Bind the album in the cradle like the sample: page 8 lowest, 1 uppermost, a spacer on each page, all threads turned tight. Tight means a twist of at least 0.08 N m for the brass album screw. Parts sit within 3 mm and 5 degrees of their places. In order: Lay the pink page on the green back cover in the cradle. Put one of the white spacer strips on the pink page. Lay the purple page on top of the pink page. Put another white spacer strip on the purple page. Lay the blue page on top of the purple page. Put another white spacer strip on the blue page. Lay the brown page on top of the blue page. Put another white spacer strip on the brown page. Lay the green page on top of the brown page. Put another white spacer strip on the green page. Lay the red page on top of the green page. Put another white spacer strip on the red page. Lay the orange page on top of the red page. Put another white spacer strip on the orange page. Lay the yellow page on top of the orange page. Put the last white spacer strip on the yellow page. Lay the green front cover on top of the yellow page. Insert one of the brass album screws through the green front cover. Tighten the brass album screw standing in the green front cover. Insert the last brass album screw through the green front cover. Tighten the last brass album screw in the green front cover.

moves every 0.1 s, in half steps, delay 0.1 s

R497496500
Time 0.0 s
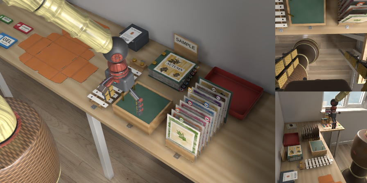C549 R467756451499600500579501439132e396612438

B501497500
B502489500
B504478500
B506468500
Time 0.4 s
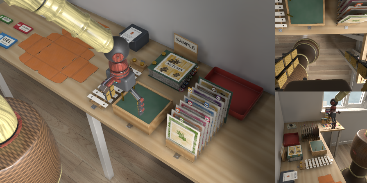C549 R469755451500600500579500439132e398612438

B507459500
B508450499
R498498496 B510444499
B511440500
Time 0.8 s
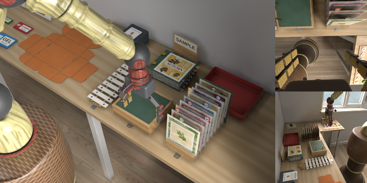C549 R487755441499600500579500439132e413612430

B511437500
B511437500
B511438499
B511442499
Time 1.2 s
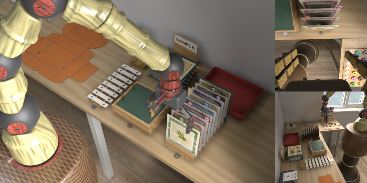C549 R512756428499600500579501439132e437612417

B510447500
B508454500
B506463500
B505473500
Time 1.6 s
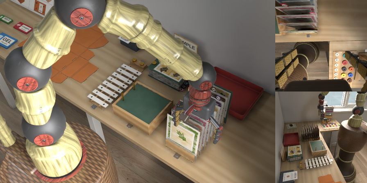C549 R532756418499600500579501439132e458612406

B503483500
hold
hold
R497496500500498500460 B500500500
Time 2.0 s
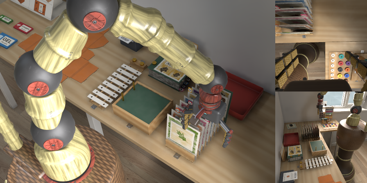C549 R537756415499600500579501439132e465612403

R506500505507488501460
R516502512516476503460
R515502516517472504500
R511502518517472504460
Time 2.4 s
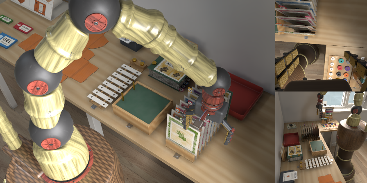C549 R539756417497600507586506449126e468613402

R510500519517472504460
R507500519517472504460
R510500519517472502460
R511500518517472502460
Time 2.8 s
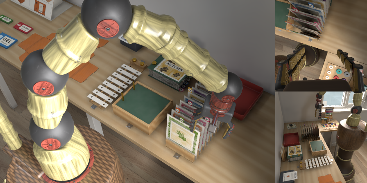C549 R542757422491598519594515470092e473616401

R511500518517470504460
R511500518517470504460
R511502518519472503460
R508500518519472503460
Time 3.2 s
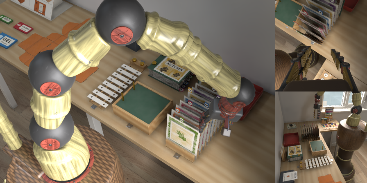C549 R545757426483594528598520494055e480620400

R508500518517472504463
R510500519517472504500
R511502518517472504500
R511500518519472503500
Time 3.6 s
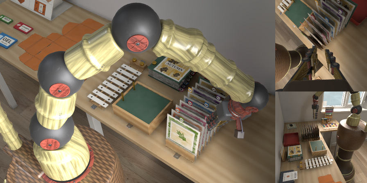C549 R548758430473589536596522518019e488625400

R510500516519472503500
R508500518517472504500
R508500518516472503500
R510500519517470502500
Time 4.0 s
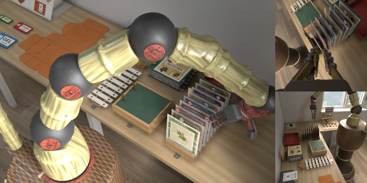C549 R551759434462583540589521541014e497633400

R510504519519468503500
R510506519519468506500
R506512518519472506500
R503516515516476503500
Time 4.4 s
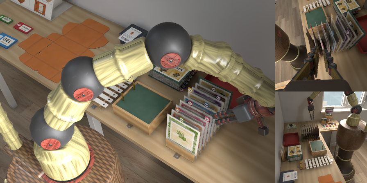C549 R554760438450576541576516563014e505642402

R495522512511480502500
R491526511510484501500
R487540510510488501500
R485546508509488502500
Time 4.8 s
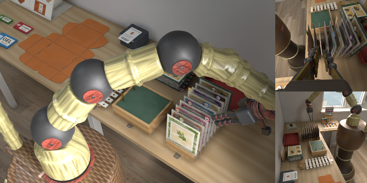C549 R554766441443572540565511575014e511650405

R489530504
hold
hold
hold
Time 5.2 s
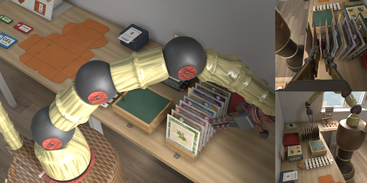C549 R553772442440570539562509578014e514656406

hold
hold
R497496500
R496494499
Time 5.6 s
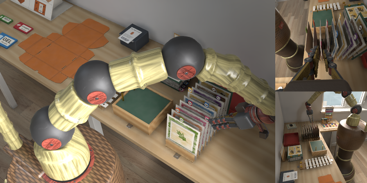C549 R553772441440570539562509578014e514655406

hold
hold
hold
R487504510
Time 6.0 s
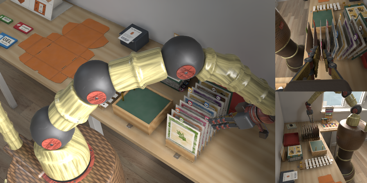C549 R552772441441570539562509578014e514655405

R474514518501498498500
R470522519
R472522518
R471526515
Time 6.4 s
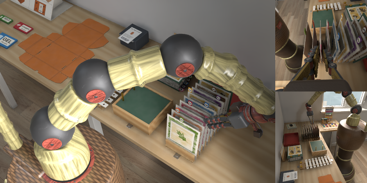C549 R548776445441570539562509578014e513655407

R474524515
R484514510
hold
hold
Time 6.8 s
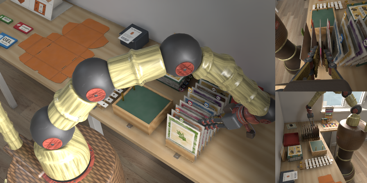C549 R544780448440570539562509578014e513656409

R497496497500500500486
hold
hold
hold
hold
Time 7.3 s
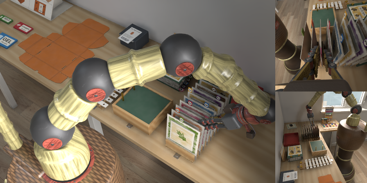C549 R544780447440570539562509578011e513656409

hold
hold
hold
hold
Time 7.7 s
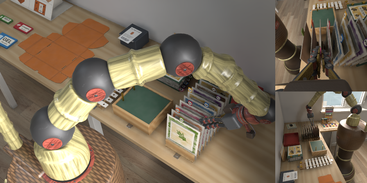C549 R544780447440570539562509578001e513656409

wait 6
R496496499
hold
hold
R497496500
R497492500
R496476502
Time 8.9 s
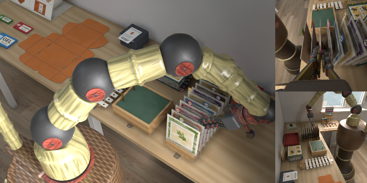C549 R544780447441570539562509578001e513656409

R496454505502500501500
R495430509505502507500
R491412513508502512500
R488402516513500516500
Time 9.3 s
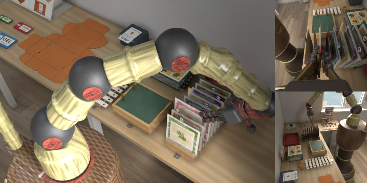C549 R543769449439568541562509578001e511652409

R487396521514502517500
R487396521514502520500
R487394521516502519500
R486394520516502519500
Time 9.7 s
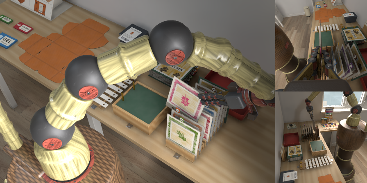C549 R541748453432555548562509578001e507645408

R484396518513502519500
R483414514510504519500
R477438512507506519500
R464466508503512524500
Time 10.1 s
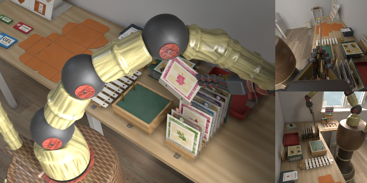C549 R538728457427542554563510577001e504639407

R454486505497518529500
R448500503492520530500
R446508501491520529500
R446512501492520528500
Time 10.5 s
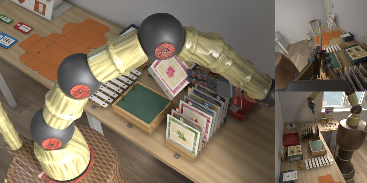C549 R529726458427529562569526568001e501637405

R448512503492520528500
R449512501489520528500
R448514500489520528500
R448516503489520528500
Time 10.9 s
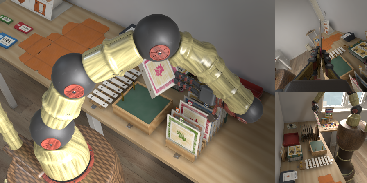C549 R518730459433518572571546554001e499636403

R449520504491520529500
R451526505491520529500
R454530508489520528500
R457532508489520528500
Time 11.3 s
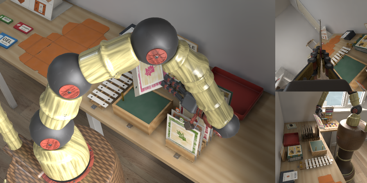C549 R508735460442510581566564539001e498637401

R458536509489520528500
R460540510491520526500
R463544513491520526500
R467548514491518526500
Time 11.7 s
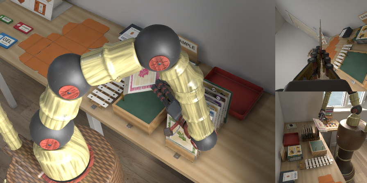C549 R500744462454505588556579524001e500641400

R470550514491518526500
R471556515491518526500
R470560516492518525500
R472564518489520525500
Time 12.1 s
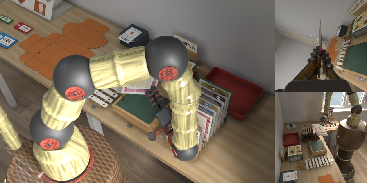C549 R494757466465503594541591512001e504650400

R475568520489520525500
R473570522491520526500
R472570521489520528500
R476568519489520525500
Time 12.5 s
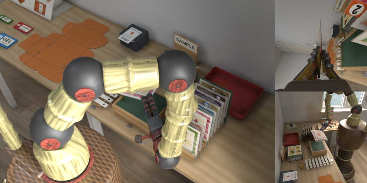C549 R489772471479504598522597501001e510664403

R479564516490516521500
R485552508494510513500
R492538503498504506500
R496520499
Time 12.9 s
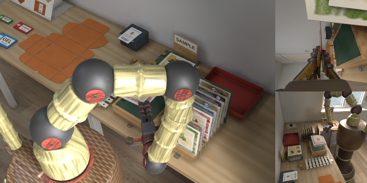C549 R486786473488507599509599494001e513678408

hold
hold
R497496500
R499498502
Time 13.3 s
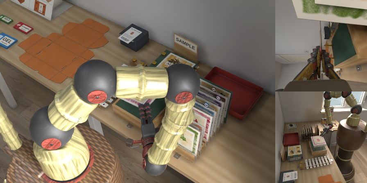C549 R485787473488507599508599494001e514681408

R506500502501502498500
R511500502500504497500
R507504501
R500506500
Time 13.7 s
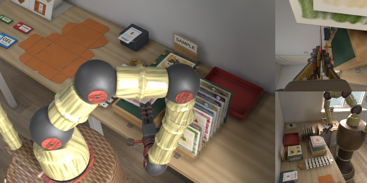C549 R487788474490508599510599493001e514681408

hold
hold
hold
R496498499
R496500499
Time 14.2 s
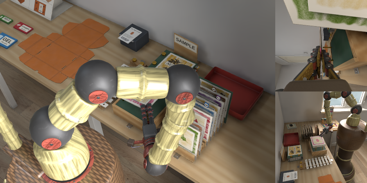C549 R487789474490508599510599493001e514682408

R497502500
R498506499
R498510499
R497510500
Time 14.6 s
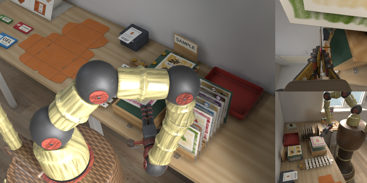C549 R487790474490508599509599493001e514684408

R497506500
hold
hold
hold
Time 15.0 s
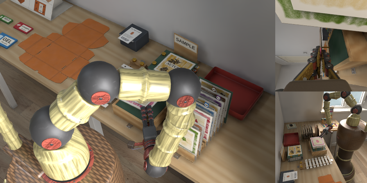C549 R487792474490508599509599493001e515686408

R496514499497500497500
R494532500497500495500e513530509
R494538500495500493500e515536510
R494536500494500495510
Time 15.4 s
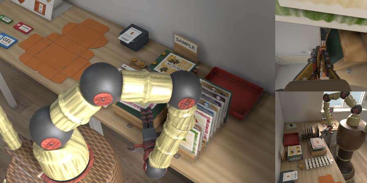C549 R487797474490509599512599492001e516689409

R496522502495500496503
hold
hold
hold
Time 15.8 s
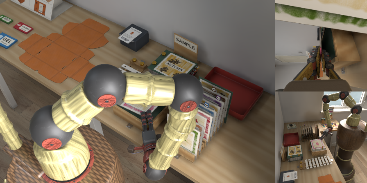C549 R487801474490512599514598489007e517693409

hold
hold
hold
R502496489
R507496477
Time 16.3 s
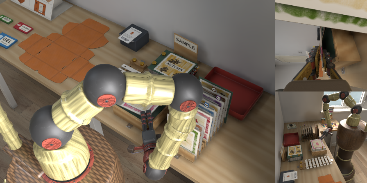C549 R487801474490512599514598489008e517692409

R513496469
R516498463
R515498461
R512496458
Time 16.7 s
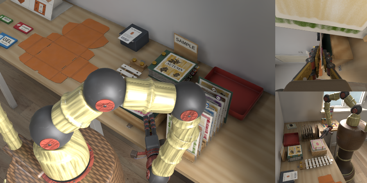C549 R490801467490512599514598489008e518692401

R508496454
R504488456497500497500
R494456479488494492500
R483422504476488488500
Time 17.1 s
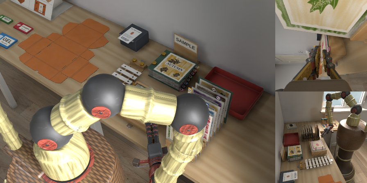C549 R492799457490514599515598488008e518690389

R476410522469486484500
R469412526468486485540
R463424531469486487540
R455438537471486485540
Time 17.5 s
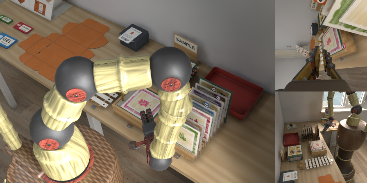C549 R486781462484537591527591468008e506656397

R443456548469486484540
R432470558469486484540
R428482562471486485540
R429488561472486487540
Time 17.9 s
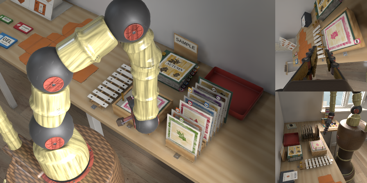C549 R474774473481560578541577451027e483631415

R431492559472488487540
R432494558472488487540
R431500556472488487540
R431506559472486487540
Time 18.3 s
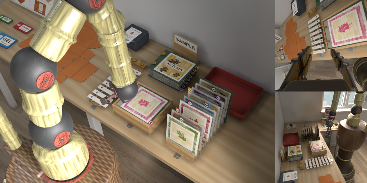C549 R459773487482578560553559440063e458619428

R429512561471486488540
R430516564469486487540
R435520557472488487540
R448518545481490489538
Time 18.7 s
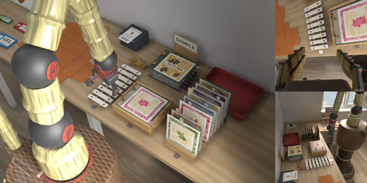C549 R443777500486591539565538434098e442615441

R456516533482490493500
R462514528484492494500
R471516525487494494500
R476514522491496495500
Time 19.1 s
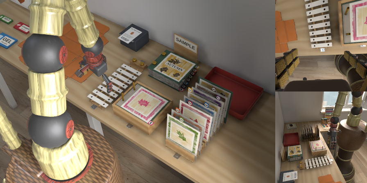C549 R434781508490597524571524434131e434616456

R480514517493496496500
R480512514493496496500
R481514513491496498500
R481530516490496497500
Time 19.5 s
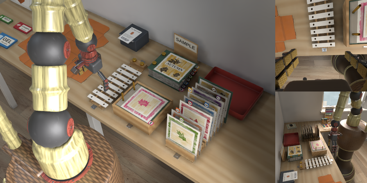C549 R429785512493598517574516435132e430619464

R480550517487494494500
R484568513485494493500
R490576505488494492500
R497582497491496495500
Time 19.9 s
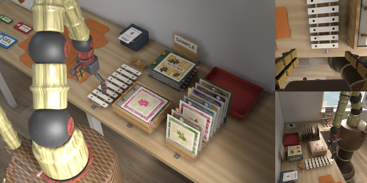C549 R426798516497600506577506437132e426629475

R502582494493496496500
R504560493494496498500
R501524496
R501500496
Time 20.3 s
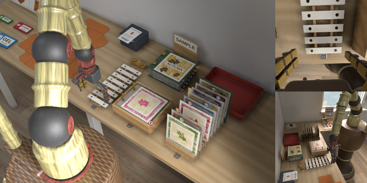C549 R426813516500600499579500439132e424643487

hold
hold
hold
hold
